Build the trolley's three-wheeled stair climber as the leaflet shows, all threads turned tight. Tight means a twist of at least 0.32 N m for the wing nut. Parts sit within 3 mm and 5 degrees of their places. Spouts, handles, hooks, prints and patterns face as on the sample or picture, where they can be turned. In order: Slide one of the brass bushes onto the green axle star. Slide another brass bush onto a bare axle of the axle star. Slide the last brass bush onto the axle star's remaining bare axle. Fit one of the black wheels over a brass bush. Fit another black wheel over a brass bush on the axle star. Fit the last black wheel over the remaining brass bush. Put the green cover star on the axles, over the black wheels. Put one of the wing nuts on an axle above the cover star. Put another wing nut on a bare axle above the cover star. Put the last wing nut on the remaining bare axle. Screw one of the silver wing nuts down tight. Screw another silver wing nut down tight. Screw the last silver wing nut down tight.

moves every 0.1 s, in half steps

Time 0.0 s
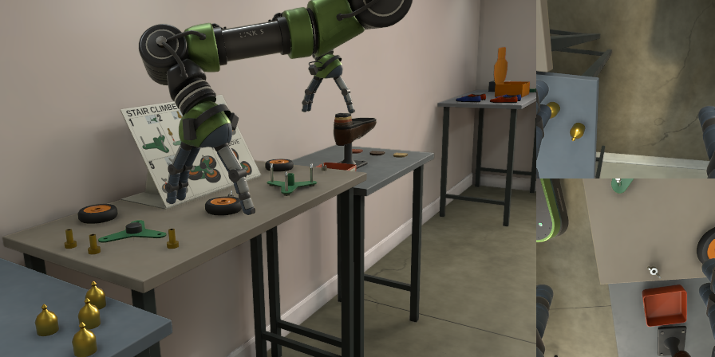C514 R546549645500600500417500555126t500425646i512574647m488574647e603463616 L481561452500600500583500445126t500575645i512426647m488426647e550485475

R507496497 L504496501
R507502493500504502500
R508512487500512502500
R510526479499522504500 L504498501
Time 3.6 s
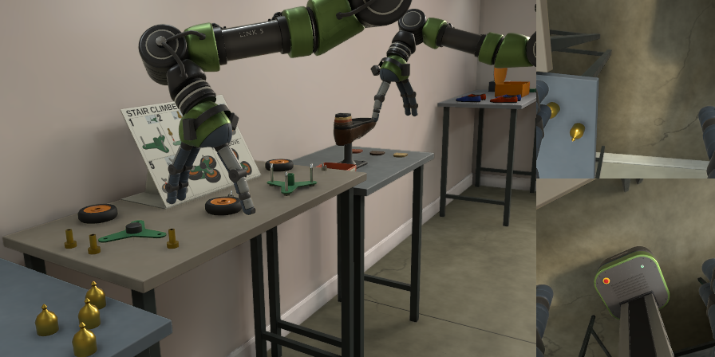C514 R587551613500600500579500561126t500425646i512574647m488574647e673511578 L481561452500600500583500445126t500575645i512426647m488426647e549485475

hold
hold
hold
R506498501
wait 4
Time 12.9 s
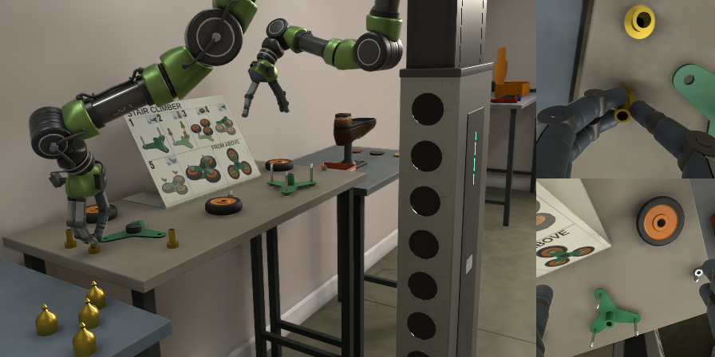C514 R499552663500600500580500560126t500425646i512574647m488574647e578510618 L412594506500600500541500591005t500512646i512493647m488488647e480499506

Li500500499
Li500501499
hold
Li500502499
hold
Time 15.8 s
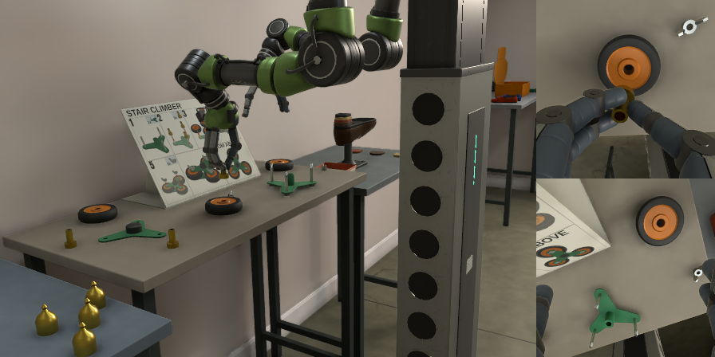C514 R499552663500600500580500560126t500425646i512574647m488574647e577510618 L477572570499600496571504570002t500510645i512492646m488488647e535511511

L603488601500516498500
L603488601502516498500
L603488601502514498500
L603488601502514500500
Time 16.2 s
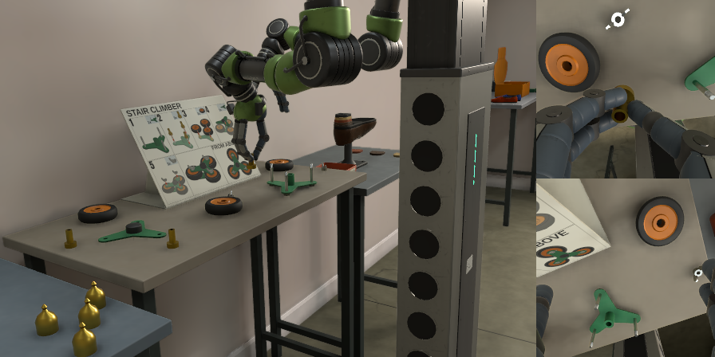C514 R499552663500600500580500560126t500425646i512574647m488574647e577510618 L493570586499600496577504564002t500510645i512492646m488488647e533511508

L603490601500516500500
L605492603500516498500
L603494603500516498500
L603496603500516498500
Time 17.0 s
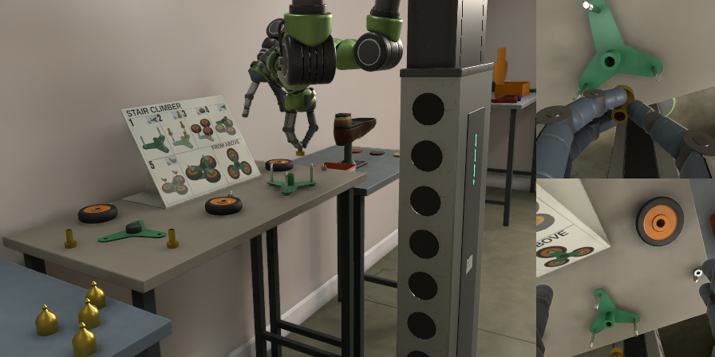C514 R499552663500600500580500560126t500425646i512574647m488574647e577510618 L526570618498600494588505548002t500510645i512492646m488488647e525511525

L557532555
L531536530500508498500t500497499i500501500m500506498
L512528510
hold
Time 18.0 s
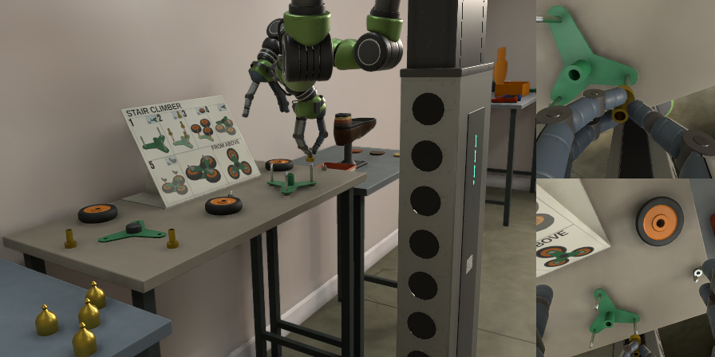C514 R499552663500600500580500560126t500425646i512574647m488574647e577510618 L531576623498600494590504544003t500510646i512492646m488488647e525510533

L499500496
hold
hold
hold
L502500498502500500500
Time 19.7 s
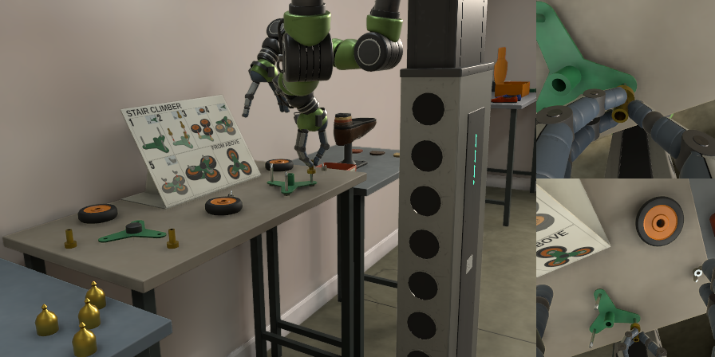C514 R499552663500600500580500560126t500425646i512574647m488574647e577510618 L532585623497600496590504544003t500510646i512492646m488488647e525510534

L500538498
L500530498
L500522498
L500514498
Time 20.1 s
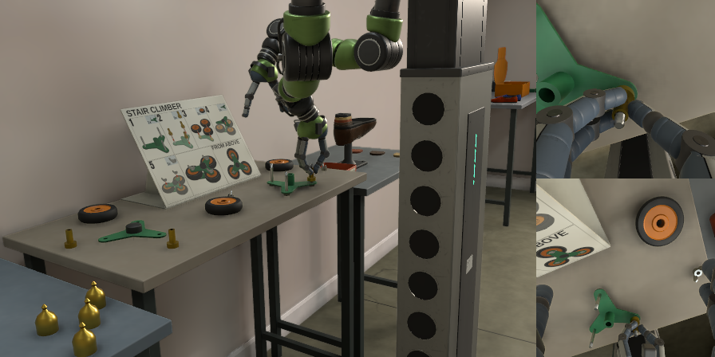C514 R499552663500600500580500560126t500425646i512574647m488574647e577510618 L532590623497600496590504544003t500510646i512492646m488488647e525510535

L501508496
L500504498
hold
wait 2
Lt500499500i500500499m500503499
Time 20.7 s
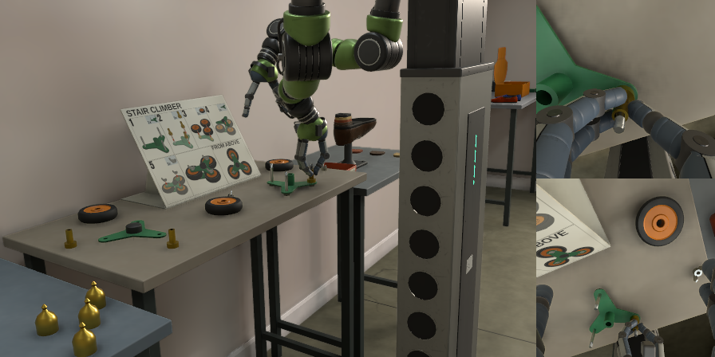C514 R499552663500600500580500560126t500425646i512574647m488574647e577510618 L532591623497600496590504544003t500510646i512492646m488488647e525509536

Lt500499500i500499500m500501500
Lt500501500i500498500m500498500
Lt500503500i500497501m500497500
Lt500504499i500496500m500496499
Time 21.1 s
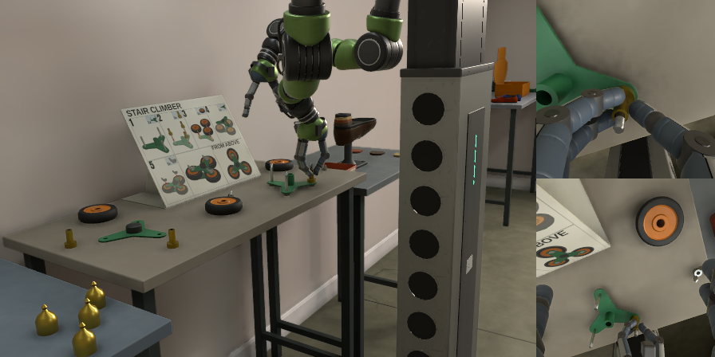C514 R499552663500600500580500560126t500425646i512574647m488574647e577510618 L532591623497600496590504544007t500512646i512490647m488486647e525509536

Lt500508499i500491500m500492499
Lt500515500i500484500m500486500
Lt500515500i500484500m500487500
Lm500492500
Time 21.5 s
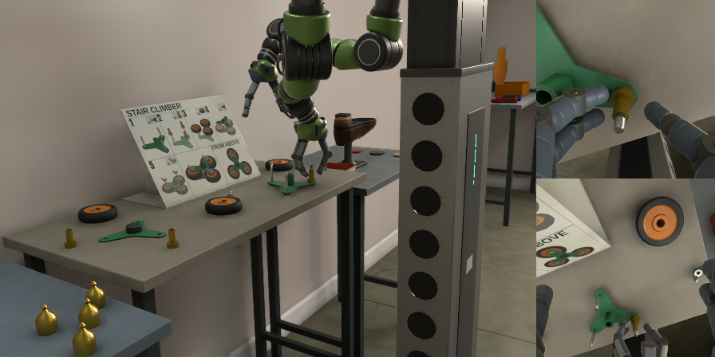C514 R499552663500600500580500560126t500425646i512574647m488574647e577510618 L532591623497600496590504544033t500525646i512477647m488474647e525509536

Li500494500
hold
hold
L500490498
L500474498
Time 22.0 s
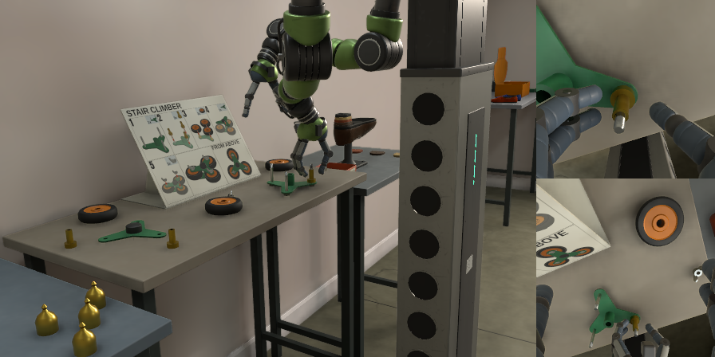C514 R499552663500600500580500560126t500425646i512574647m488574647e577510618 L532591623497600496590504544042t500530645i512471646m488471647e525509535

L499452496
L495430493
L476424475500494500500
L446436451502486500500
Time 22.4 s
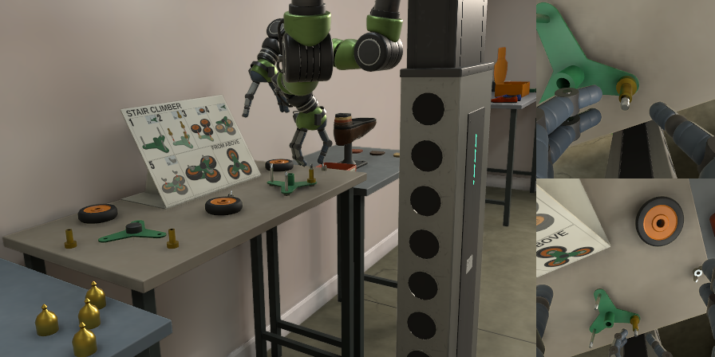C514 R499552663500600500580500560126t500425646i512574647m488574647e577510618 L530582623497600496589504545042t500530645i512471646m488471647e525510532

L418454426502478500500
L402470413500476500500
L396478403500476500500
L396484401500478500500
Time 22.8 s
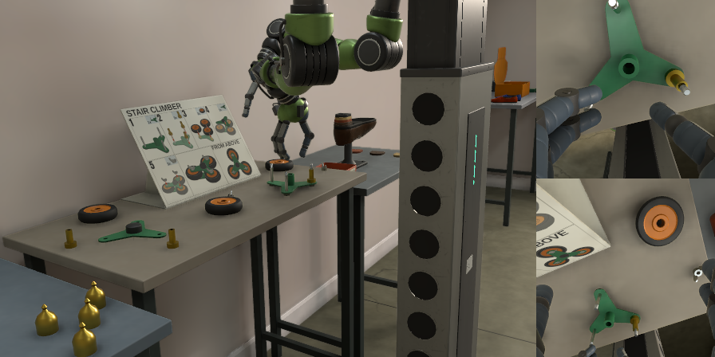C514 R499552663500600500580500560126t500425646i512574647m488574647e577510618 L516576610498600497583503555042t500530645i512471646m488471647e526511520

L397488397500478502500
L399492396500478502500
L402494394500478502500
L404494393500478502500
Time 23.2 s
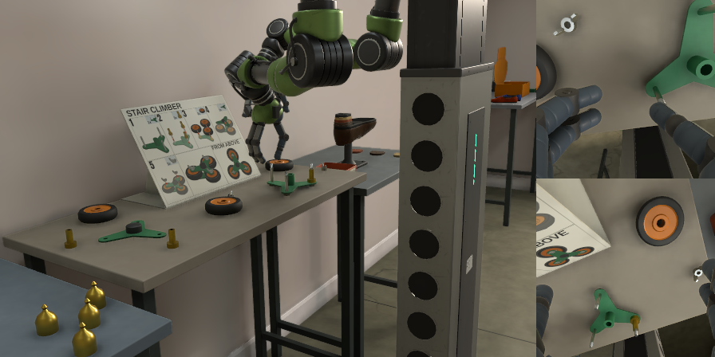C514 R499552663500600500580500560126t500425646i512574647m488574647e577510618 L499574594499600497576503565042t500530645i512471646m488471647e530511510

L404496391500478502500
L407496389502476502500
L409498387502476502500
L411500386500476502500
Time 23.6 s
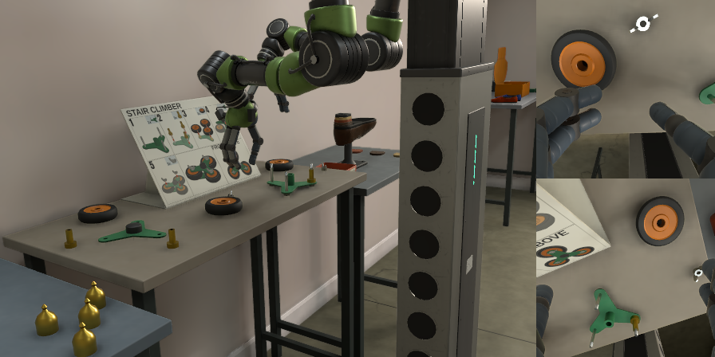C514 R499552663500600500580500560126t500425646i512574647m488574647e577510618 L484573577499600498567502574042t500530645i512471646m488471647e537510507

L414500382500476500500
L416502381500476500500
L419502377500474500500
L421504375500474502500
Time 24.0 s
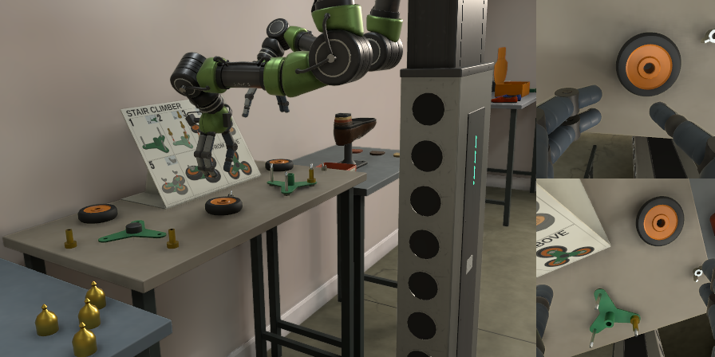C514 R499552663500600500580500560126t500425646i512574647m488574647e577510618 L470573558500600499556501583042t500530645i512471646m488471647e540510511

L426504372498472502500
L433506369498472502500
L439510367500470500500
L446512364500468500500
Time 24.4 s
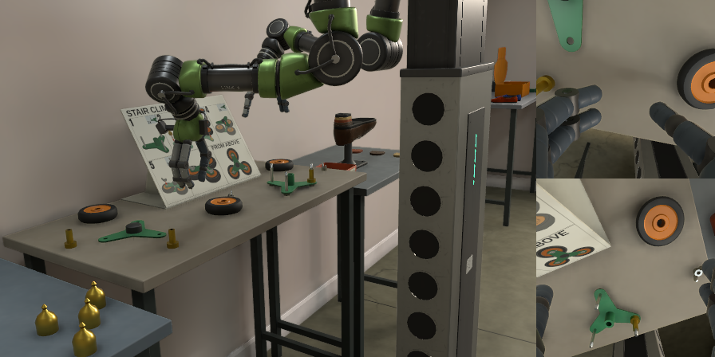C514 R499552663500600500580500560126t500425646i512574647m488574647e577510618 L459574538500600499542501591042t500530645i512471646m488471647e537511516

L454518363500464500500
L464524363500462500500
L477530382500464500500
L490534413500472500500
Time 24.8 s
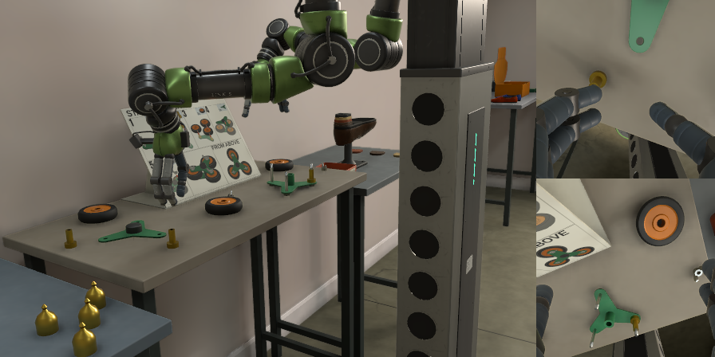C514 R499552663500600500580500560126t500425646i512574647m488574647e577510618 L452578517500600501523499597042t500530645i512471646m488471647e532511518

L496530444498480502500
hold
hold
hold
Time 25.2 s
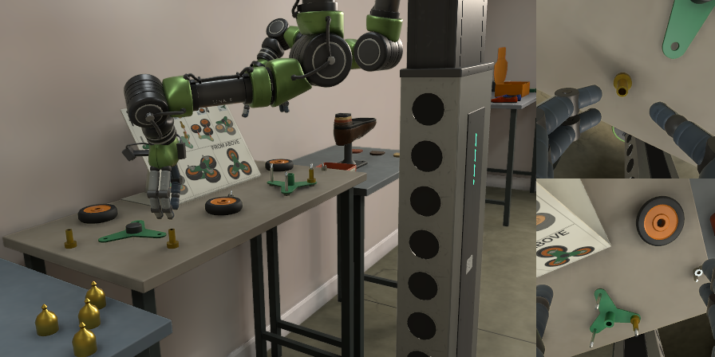C514 R499552663500600500580500560126t500425646i512574647m488574647e577510618 L452582510500600500515500599042t500530645i512471646m488471647e531511518

L502500498500500500500
hold
L502502500t500496500i500504500m500505500
L502514500t500495500i500505500
L502528500i500505500m500505500
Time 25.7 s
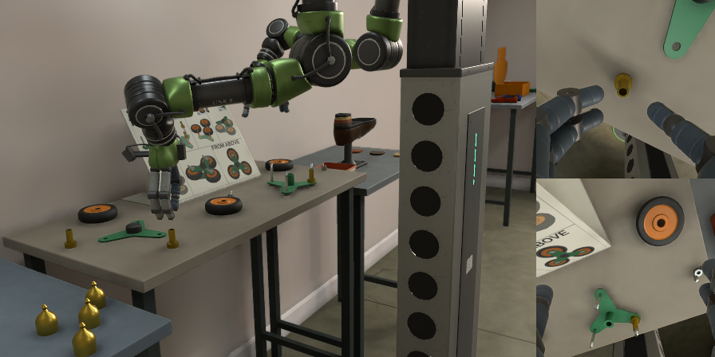C514 R499552663500600500580500560126t500425646i512574647m488574647e577510618 L452582510500600500515500599036t500527645i512474646m488474647e530511518

L500540500t500495500i500505500m500505500
L500546502t500496500i500505500m500505500
L500546502t500496500i500505500m500505500
L502542500t500496500i500505500m500505500
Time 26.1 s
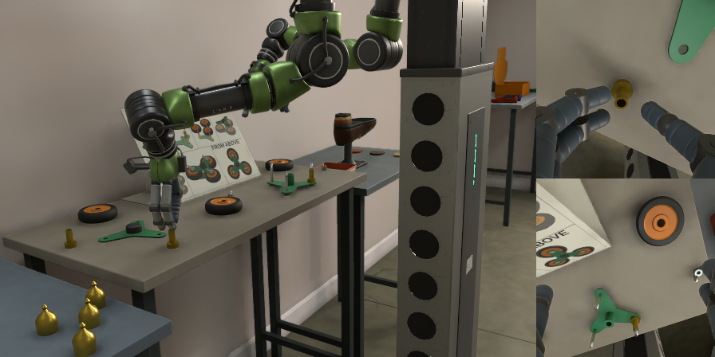C514 R499552663500600500580500560126t500425646i512574647m488574647e577510618 L451589511500600500515500599025t500522645i512480646m488480647e529511517

L502534500t500496500i500505500m500505500
L502524498t500496500i500505500m500505500
L502514498t500496500i500505500m500505500
Lt500496500i500505500m500505500
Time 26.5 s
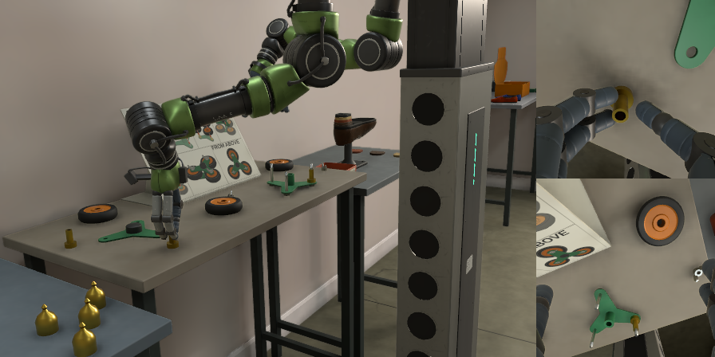C514 R499552663500600500580500560126t500425646i512574647m488574647e577510618 L452594511500600500515500599015t500517645i512485647m488486647e527511517

Lt500496500i500505500m500506500
Lt500496500i500505500m500506500
Lt500496500i500505500m500506500
Lt500501500i500505500m500501499
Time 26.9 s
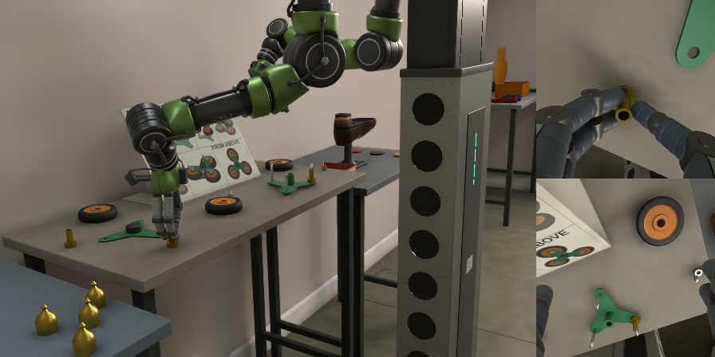C514 R499552663500600500580500560126t500425646i512574647m488574647e577510618 L452594511500600500515500599005t500513646i512491647m488491647e527511517

Lt500499500i500501500m500502499
Lt500496498i500502498m500504498
Li500501499m500503499
hold
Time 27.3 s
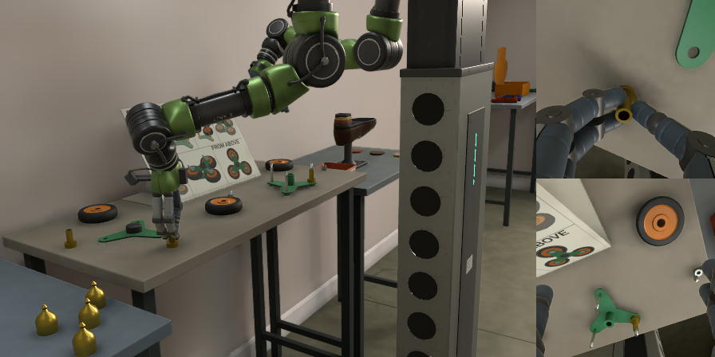C514 R499552663500600500580500560126t500425646i512574647m488574647e577510618 L452594511500600500515500599004t500513645i512492646m488492647e527511517

Lt500497499i500502499
hold
hold
L502484500
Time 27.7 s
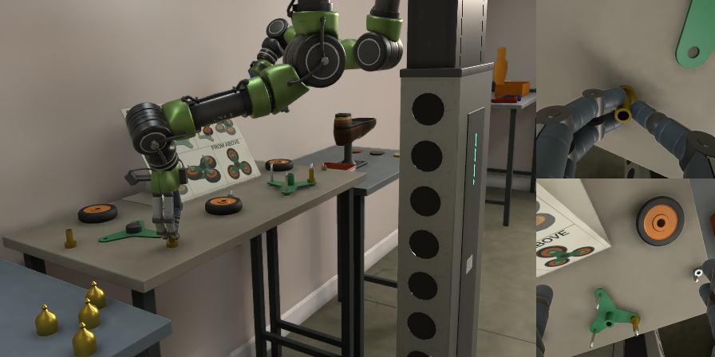C514 R499552663500600500580500560126t500425646i512574647m488574647e577510618 L452594511500600500515500599004t500512645i512492646m488492647e527511517

L501466504
L498444524500504500500
L495428550500508500500
L499428583500514500500
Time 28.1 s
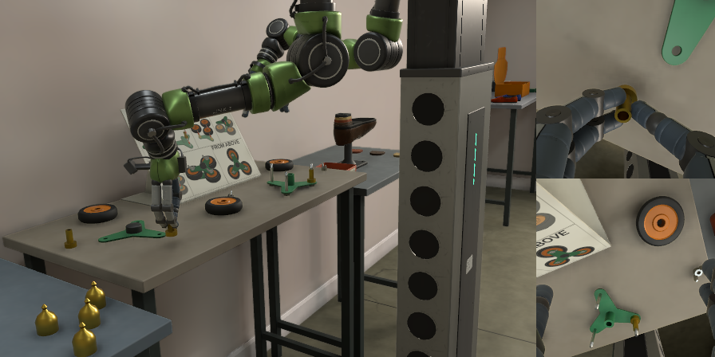C514 R499552663500600500580500560126t500425646i512574647m488574647e577510618 L451587514500600500517500599004t500512645i512492646m488492647e530511518

L507436605500516500500
L522448620500516500500
L538456625500514500500
L550464625500512500500i500503499m500503499
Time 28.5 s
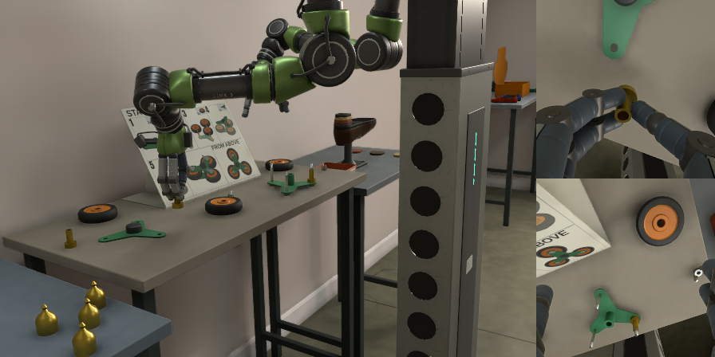C514 R499552663500600500580500560126t500425646i512574647m488574647e577510618 L453578532500600499525501597004t500512645i512492646m488492647e535511517

L560468623500512500500t500496499
L567472618500512500500
L574476616500512500500
L579478612502512500500
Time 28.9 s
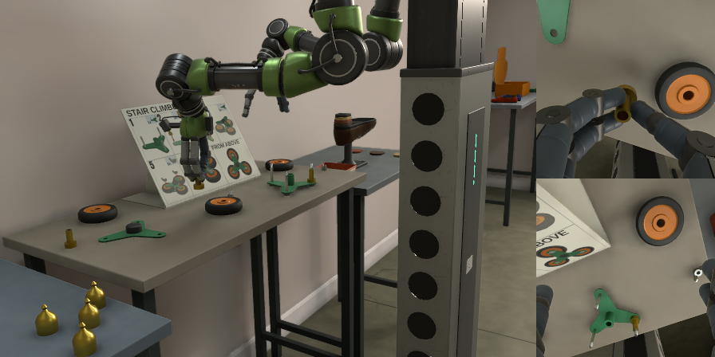C514 R499552663500600500580500560126t500425646i512574647m488574647e577510618 L463573551500600498532502595003t500512645i512492646m488492647e541510513

L585480611502510500500
L590482608502510500500
L592486605502510500500
L595488603502510500500
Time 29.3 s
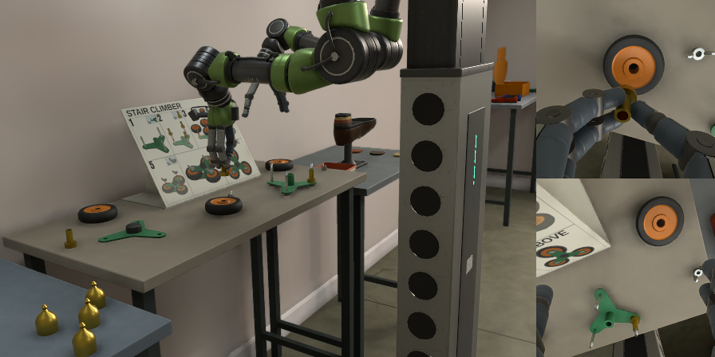C514 R499552663500600500580500560126t500425646i512574647m488574647e577510618 L477570569499600497537503593003t500512645i512492646m488492647e543509506

L599490600502510498500
L602492596500508498500
L604494595500508498500
L605498593500508500500
